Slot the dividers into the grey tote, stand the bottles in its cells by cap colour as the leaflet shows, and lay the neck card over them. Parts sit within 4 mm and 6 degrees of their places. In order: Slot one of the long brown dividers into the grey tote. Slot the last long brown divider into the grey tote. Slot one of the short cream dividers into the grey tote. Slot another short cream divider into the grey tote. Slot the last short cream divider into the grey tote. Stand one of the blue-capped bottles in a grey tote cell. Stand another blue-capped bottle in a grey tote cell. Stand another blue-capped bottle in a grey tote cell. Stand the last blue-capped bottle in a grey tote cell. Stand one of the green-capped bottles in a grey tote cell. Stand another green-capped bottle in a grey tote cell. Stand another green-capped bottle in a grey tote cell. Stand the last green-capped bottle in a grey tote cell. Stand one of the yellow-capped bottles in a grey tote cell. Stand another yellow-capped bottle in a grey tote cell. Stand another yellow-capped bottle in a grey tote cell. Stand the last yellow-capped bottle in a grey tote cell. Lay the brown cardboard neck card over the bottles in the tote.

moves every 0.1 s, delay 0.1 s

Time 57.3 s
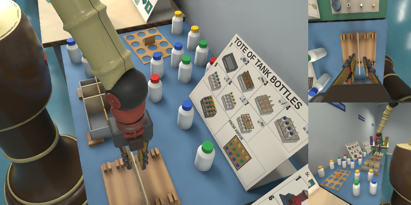C549 R487652336500600500405500469023e435500373

R500506500
R501513500
R501517500
R501517500500500499477
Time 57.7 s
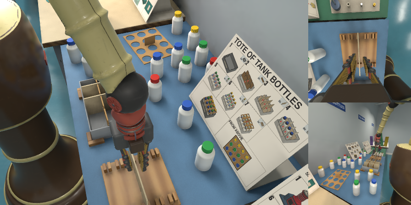C549 R487655336500600500405500469023e436503373

R499516501
R498513501
R498507501
hold
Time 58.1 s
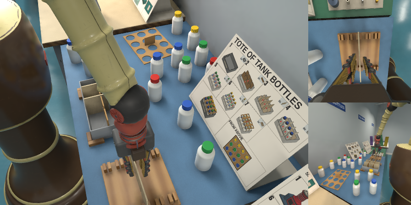C549 R488663336500600500405500468023e438509371

hold
R499498501
hold
hold
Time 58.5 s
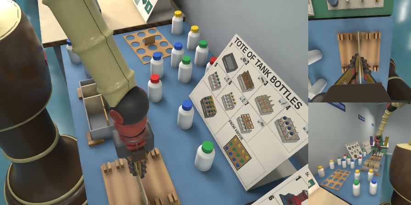C549 R488664336500600500405500469004e438509371

R499486500
R498475502500499500500
R496469508500494500500
R492472516500488501500
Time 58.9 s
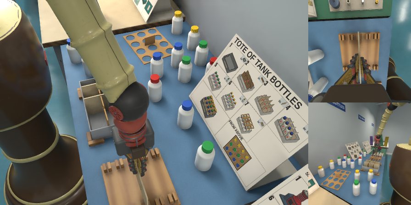C549 R488658336501600500406501467004e436502373

R490477522500484501500
R490483526500482502500
R489487526500481502500
R489488525500482501500
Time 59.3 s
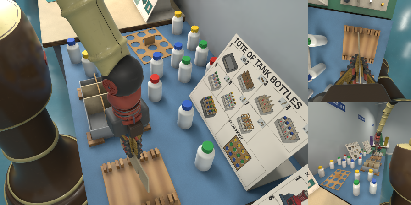C549 R484649346499600499416499446004e433494380

R488488525501482501500
R488488525501482501500
R489489525501482501500
R489490524500482501500
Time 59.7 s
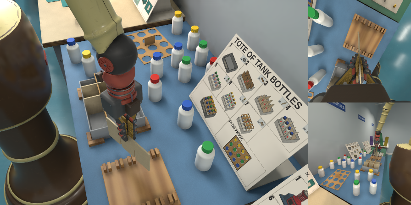C549 R480645356498600499434498425004e431487387

R490491524500482501500
R489491524501481502500
R489491524501481502500
R489491524501482501500
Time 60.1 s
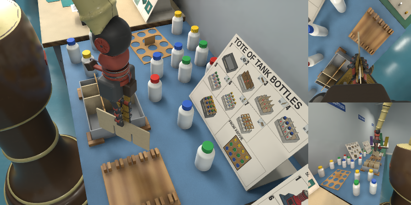C549 R476642367497600499457498410004e429482393

R489491525501482501500
R489491525501482501500
R489492525501482501500
R489493526501482501500
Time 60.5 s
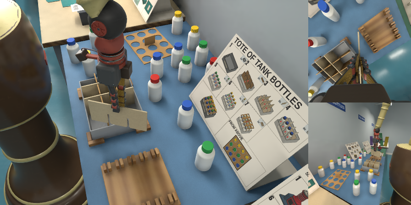C549 R472638377496600499483498402004e427478399

R488493527501482502500
R488493527501482502500
R488495528501482501500
R487499528501482501500
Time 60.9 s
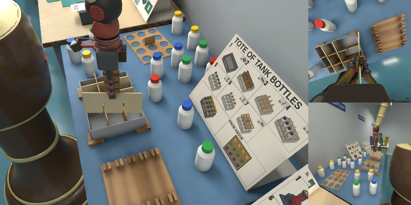C549 R468636387494600498506499400004e425475405

R489504524501484501500
R492508517501488501500
R495506509501493500500
R498502503
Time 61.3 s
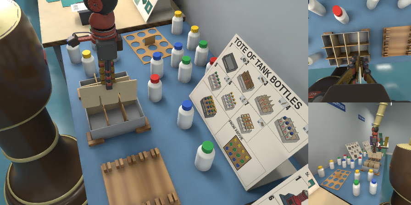C549 R464638397493600498529500404004e425475410

hold
Re508501500
hold
hold
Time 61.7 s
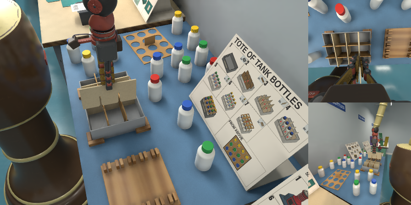C549 R464639398494600498531500405004e426475410

hold
hold
R499499500
R500500501
R501502502
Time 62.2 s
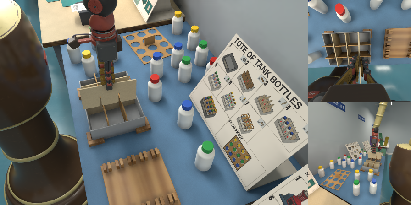C549 R464639398494600498531500405004e427475410

R502502503
R501503503
R500503502
R499504501500500500500
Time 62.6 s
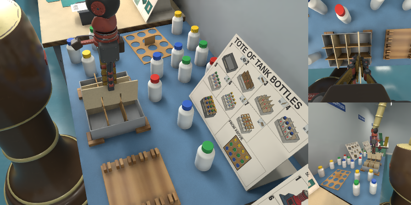C549 R465641399494600498531500405004e428477410

R499504500
R499504500
R499504500
R498504501
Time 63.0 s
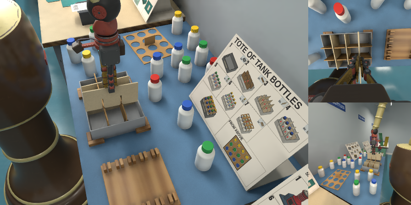C549 R466644398493600498531500405004e430478410

R498504501
R499503501
R499503500
R498504500
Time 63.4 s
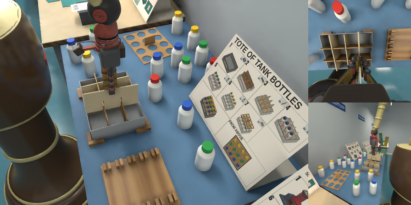C549 R466646398493600498531500405004e431481409

R498505501
R499504501
R500503501
R501502501
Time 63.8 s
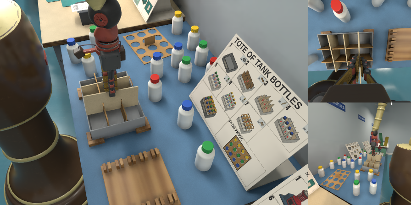C549 R466649398493600498531500405004e433482409

R502501501
R502501501
R500501501
R499502501500500498500
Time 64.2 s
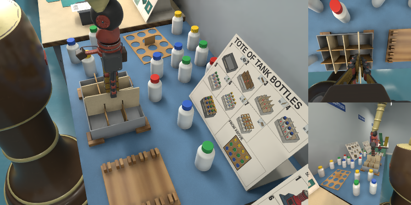C549 R466650399493600498531500405004e434484409

R498502500501500497500
R498502500501500497500
R498503500501500497500
R498503500501500497500
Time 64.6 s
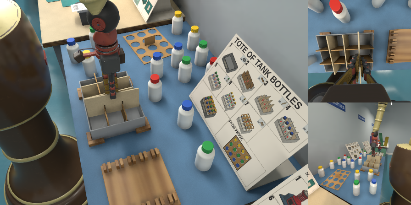C549 R466651399497600499531500405004e434484408

R497503499501500497500
R497504499
R497504500
R497504501500500499500
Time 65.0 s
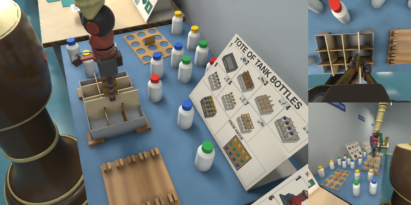C549 R465654398499600500531500405004e434485407

R497504501
R498504501
R499504500
R499504500
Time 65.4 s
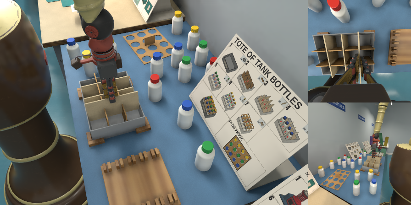C549 R465656398500600500531500405004e435487406

R498504500
R498504501
R499505501
R499505501
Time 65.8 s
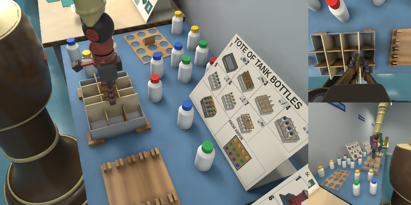C549 R465659398500600500531500405004e437489406

R499504500
R499504500
R499504500
R498504501
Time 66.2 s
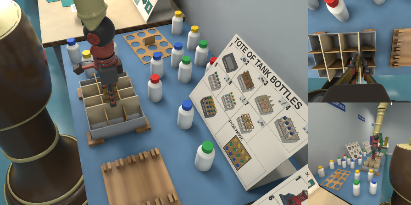C549 R465661398500600500531500405004e438492405

R498504501
R499504501
R499504500
R499504500500500500516
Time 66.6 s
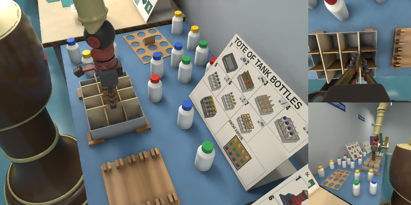C549 R465664398500600500531500405004e439493405

R499503500
hold
R499500501
hold
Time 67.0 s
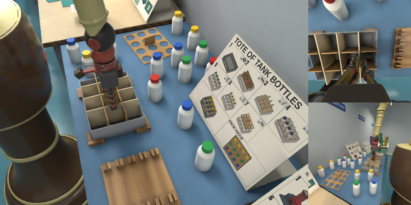C549 R465665398500600500531500405007e440495405

hold
hold
hold
hold
R499488500
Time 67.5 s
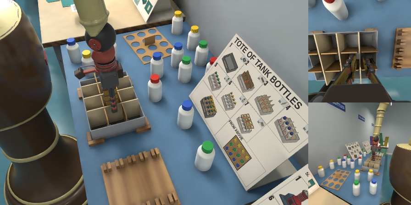C549 R465665398500600500531500405022e440495405

R501477500500500500506
R511468500
R522467500500500500513
R536473499
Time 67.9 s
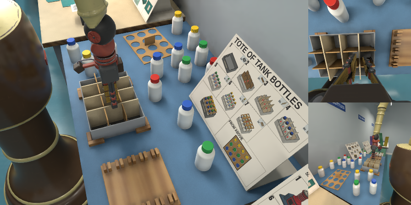C549 R467657398500600500531500405023e436489406

R545482499500500500516
R549489498
R549492498500500500509
R549494499
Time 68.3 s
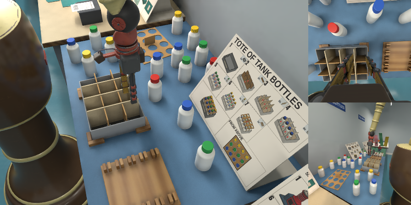C549 R487649397500600500531500405044e440488408

R549496499500500499508
R549498499
R549498499
R547498499
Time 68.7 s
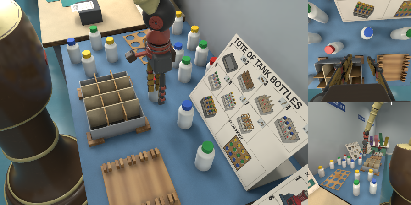C549 R509648396499600500531500405054e449496409

R542498499
R532498499
R521498499
R510498500
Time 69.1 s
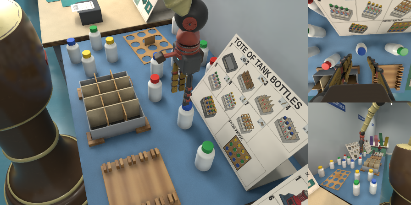C549 R526648395499600500531500405054e454504409

hold
hold
R499497500
hold
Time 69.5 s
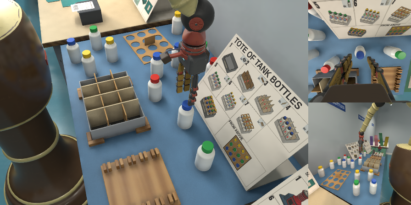C549 R527648395500600500531500405054e455504409

hold
hold
hold
R499505500
R500511500
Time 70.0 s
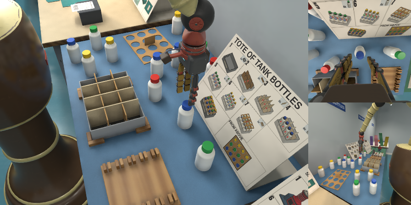C549 R528648394500600500531500405054e455505408

R500516500
R500516500500500500470
R499514501
R499511501
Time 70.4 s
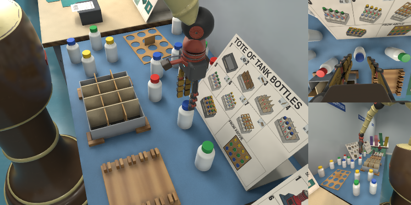C549 R528656394500600500531500405054e457510408

R498506501
hold
hold
hold
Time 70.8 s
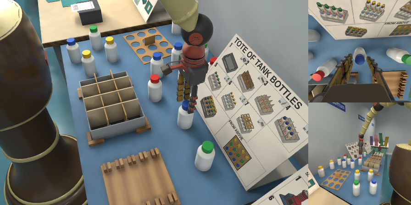C549 R528658394500600500531500405043e458512408

hold
hold
R499486500
R497474500
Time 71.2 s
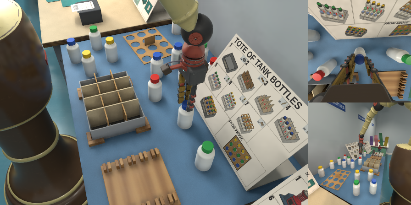C549 R528658394500600500531500405032e457511408

R488461499
R475457497
R464459495
R454467494
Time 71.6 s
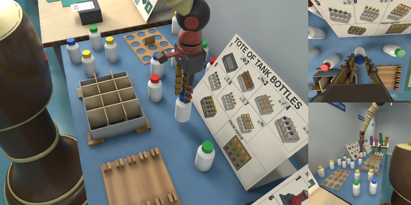C549 R522643393501600500531499405032e448495408

R448476494
R447481493
R445485493
R444487493
